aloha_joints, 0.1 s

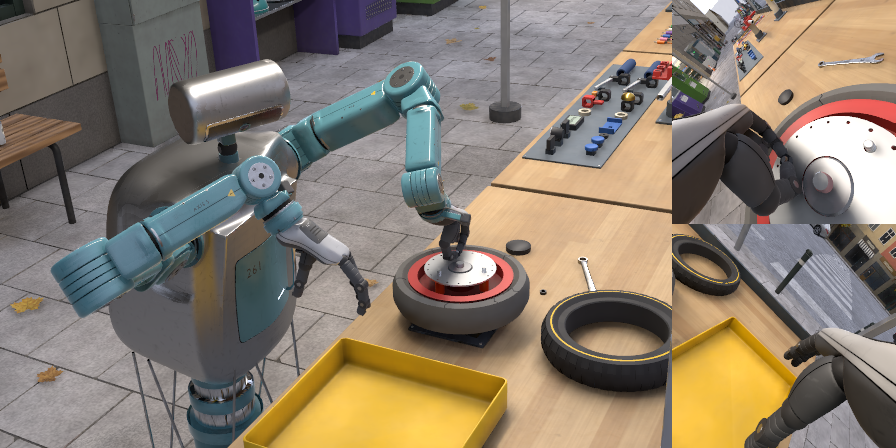R joints 151 66 -105 127 92 -84 61, 447 -262 265, 0 0 -100, 100 0 0, 96, tips 15 -12 123, 21 106 124, 4 106 125. L joints 131 19 -121 102 101 -101 158, 491 186 115, 0 0 -100, -6 -100 0, 2, tips 17 -34 106, 19 -57 108, 6 -45 62. Torso joints 221. Base. Camera 1081 -1378 1020, -43 79 -44, 89 45 -8
[2.295, 0.338, -2.112, 1.783, 1.764, -1.762, 2.761, 0.02, 0.017, -0.034, 0.106, 0.019, -0.057, 0.108, 0.006, -0.045, 0.062, 2.633, 1.145, -1.830, 2.214, 1.601, -1.467, 1.061, 1.00, 0.015, -0.012, 0.123, 0.021, 0.106, 0.124, 0.004, 0.106, 0.125, 0.221, 0.000, 0.000, 0.000]

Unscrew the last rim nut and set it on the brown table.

[2.324, 0.414, -2.104, 1.947, 1.588, -1.679, 2.556, 0.04, 0.017, -0.032, 0.106, 0.019, -0.058, 0.108, 0.006, -0.045, 0.063, 2.633, 1.144, -1.829, 2.214, 1.602, -1.467, 1.063, 1.00, 0.015, -0.012, 0.123, 0.021, 0.106, 0.124, 0.004, 0.106, 0.125, 0.221, 0.000, 0.000, 0.000]
